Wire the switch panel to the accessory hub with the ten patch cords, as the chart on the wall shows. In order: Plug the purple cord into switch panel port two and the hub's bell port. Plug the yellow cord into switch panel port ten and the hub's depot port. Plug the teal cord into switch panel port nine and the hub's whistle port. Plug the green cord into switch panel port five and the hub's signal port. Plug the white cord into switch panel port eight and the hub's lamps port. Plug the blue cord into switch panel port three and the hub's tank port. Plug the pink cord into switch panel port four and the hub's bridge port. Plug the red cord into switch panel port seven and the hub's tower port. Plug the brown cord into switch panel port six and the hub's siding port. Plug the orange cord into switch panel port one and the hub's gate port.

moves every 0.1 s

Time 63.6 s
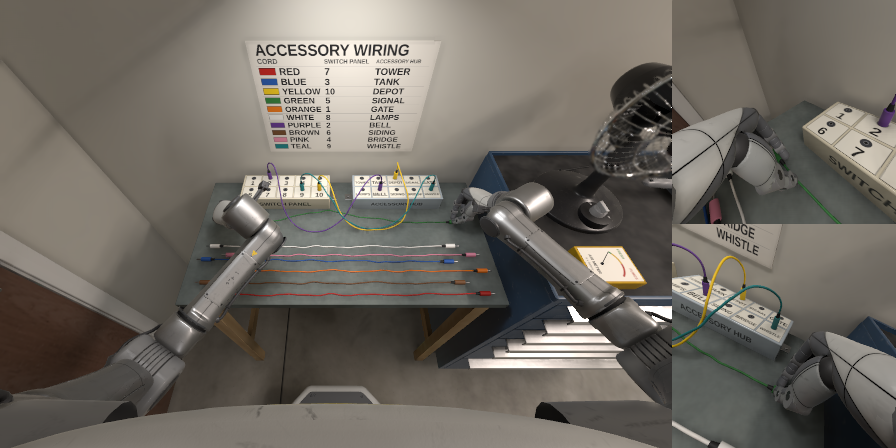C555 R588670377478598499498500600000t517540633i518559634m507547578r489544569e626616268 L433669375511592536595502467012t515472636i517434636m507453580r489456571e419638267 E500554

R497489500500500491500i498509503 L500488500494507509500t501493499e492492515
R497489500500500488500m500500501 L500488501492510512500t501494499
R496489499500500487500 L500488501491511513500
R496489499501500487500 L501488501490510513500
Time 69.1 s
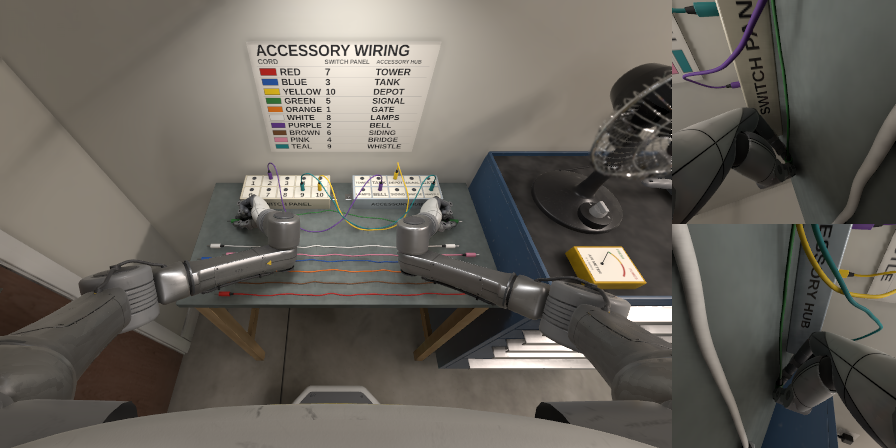C555 R587673378586549510489500599000t517540634i518562637m507547576r489544567e605621289 L428673376413550501498500400000t517460634i518438637m507453576r489456568e410620294 E500554

Rt501515495m500500497r500500497 Lt502483494m500500497r500500497
Rt501516495i504480492m500500497r500501497 Lt502483494m500500497r500499497
R501500498t501516494m500500497r500501497 L501501498t502483494m500500497r500499497
R501497498t501516494m500500497r500501497 L503498498t502483494m500500497r500499497
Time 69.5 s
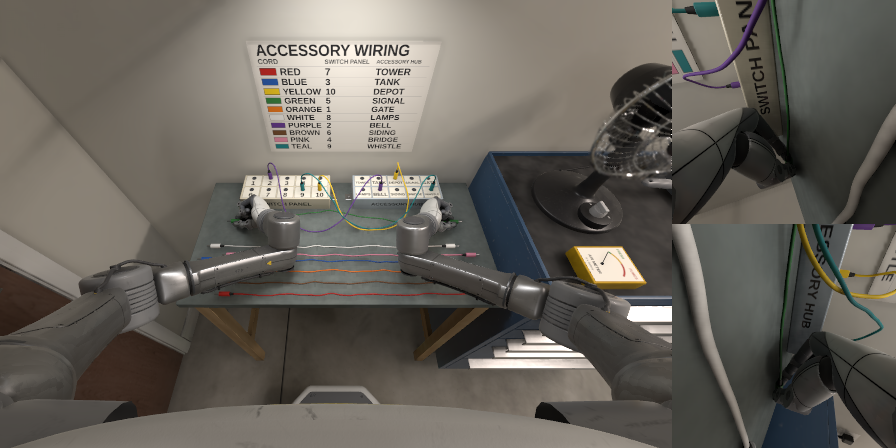C555 R587673378586549510489500599000t517539634i518562636m507547571r489545563e605620289 L428673376413550501498500400000t517460634i518438637m507453572r489455564e410620294 E500554

R501491499501501502500t502516494m500500497 L507492498500499498500t502483494m500500497r500499497
R501482499502502506500t502516495m500501497r500501498e509494502 L512483499502498495500t502483494m500499497
R502473499503504510500t501512497i500486495e512491501 L516475499504496491500t501488496i500515494r500499498e501496505
R503468499505506513500t501510497i500488496r499501499 L518471498505494487500t501492498i499511496r500499499e502496505
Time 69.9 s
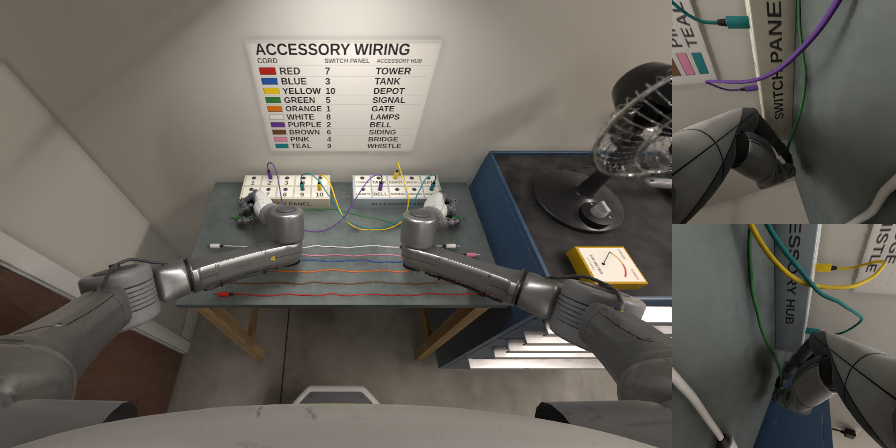C555 R587667377582556508492497600000t516538634i519561636m507548568r489546560e609618288 L433667375417556500502503400000t517461635i518438637m507452568r489454560e410619295 E500554

R503466499506507515500t502513496i501486495 L519469499506493485500t502490497i501513495
R504466499506508515500t502515495i502485494r500501500 L519469500506493484500t502490497i502511496
R503466500506508516500t502516495i502483494 L519469500506493485500t502487496i502512496
R503466500506508516500t503518494i503482493 L519469499507493485500t502485495i502514495
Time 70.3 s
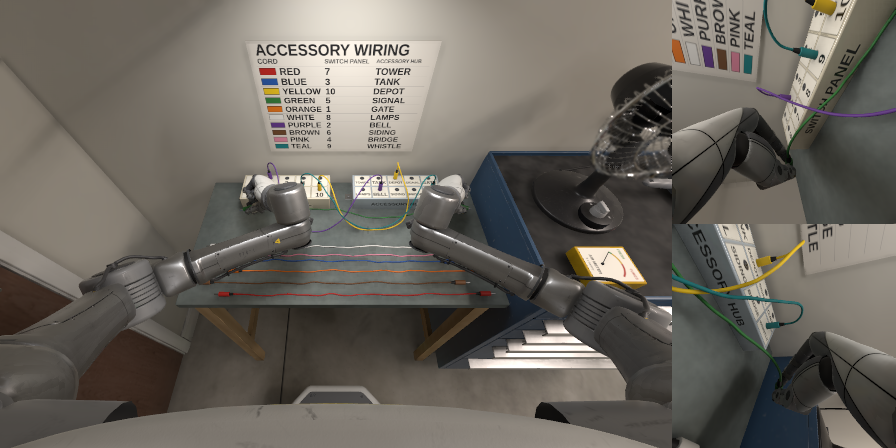C555 R588653378567574506505488599000t516538634i517561636m507548568r489547560e614616286 L442655376433574499513510401001t516462635i517439636m507452568r489454560e412619295 E500554

R502467501506508515500t502518493e505495501 L520469499507493485500t503484495i503516495
R499468504505507515500t502518494 L519470500506493485500t502486496i502514495
R495471509506507515500t502515495i502485494 L520472503506493485500t502488497i502513496e514499508
R491476514506508516500t502510497i501490496 L521476506506493485500t502490497i501511496
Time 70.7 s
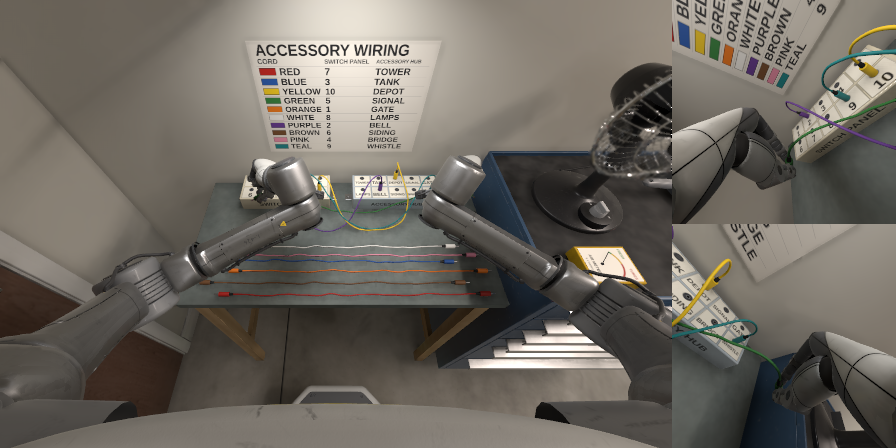C555 R588642379551586506517483597000t517538634i518561636m507548568r489547560e615615287 L451644376450586501525515404000t516462635i517439636m507452568r489454560e416620297 E500554

R487482518506508516500t502508497i501492497 L523479511506493484500t502490497i502509497
R484487520506507515500m500500501 L523483516507493484500r500500501
R482491521506507515500t502509498r500499501 L523488519507493485500t502489497i502511497
R482494522506508515500 L522492521507493485500t502488496i501513495
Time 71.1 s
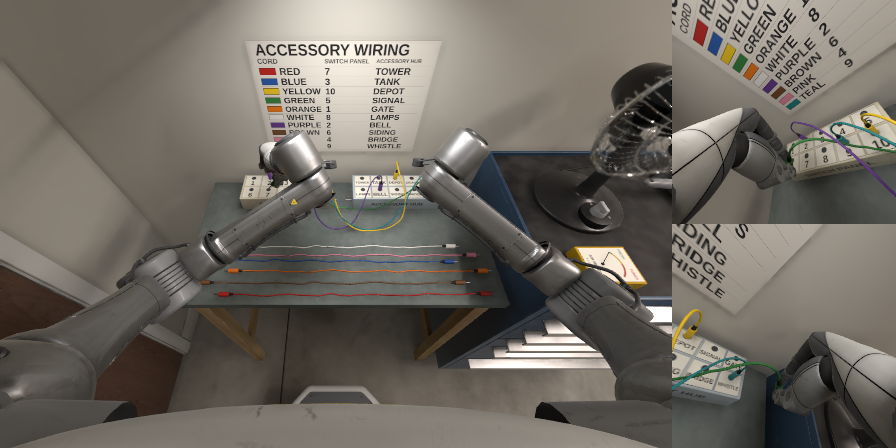C555 R580635389527596509535482592001t516537634i517561636m507548568r489547560e607617292 L463636384474596506541517410001t516462635i518438636m507452568r489454561e426620300 E500554

R483495522507508516500t502511497i502489497 L522494523507494484500t502486496i502515495
R482495521507507516500t502513496i502488496 L521495523507494484500t503484495i503516494
R482495521507507515500t502514495i502486495m500500499r500501499e482501511 L520495523507493485500t503482494i503517493r500500499e518495508
R482495521507507515500t503515495i503484494 L521495523507493485500t503481493i503519492e515493509
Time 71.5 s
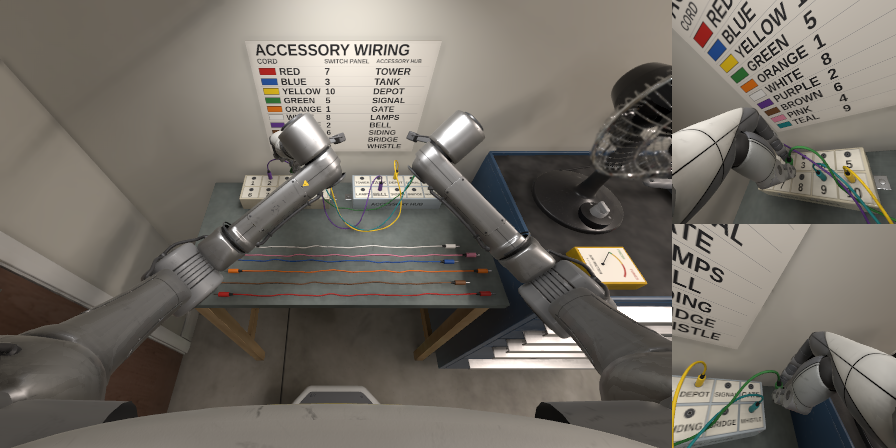C555 R571634399505599516549484586000t516538634i517561636m507548568r489546561e598618296 L473634395495599514553514417000t516462635i518439636m507452568r489454561e435619304 E500554

R483499521506507516500t503517494i503483493 L522497523508493484500t503481493e508490511
R484505520506507516500t503518494i503482493 L521500523508493484500t503481493e501488513
R485512517507508516500 L518506521507494484500t503481494e500491509
R489520512507508516500 L515516517507494484500e499496503
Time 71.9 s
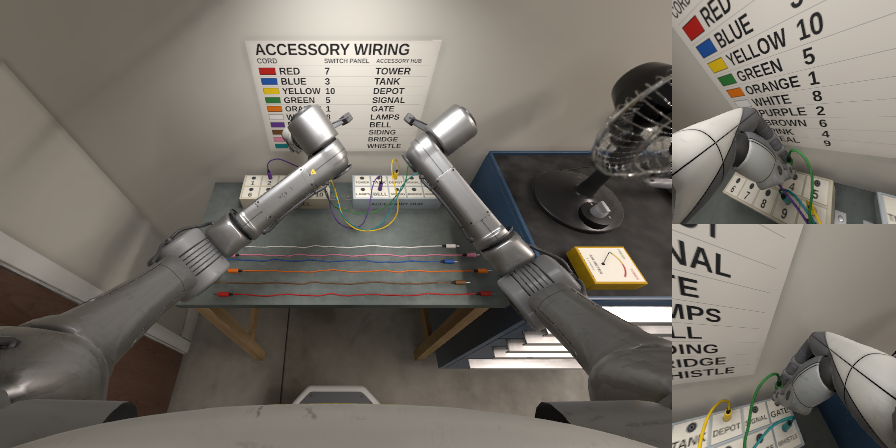C555 R563636408483595524562491578000t516538634i517561636m507548568r489547560e590620298 L483634405516596524564508424000t517462635i517439636m507452568r489454560e437615308 E500554

R494525507507507515500 L510525511507493484500e496503496
R498528501507507515500 L504531504507493485500e496512488
R500527498505505511500 L500531500506495488500
R501523497503503506500 L499526498503498493500
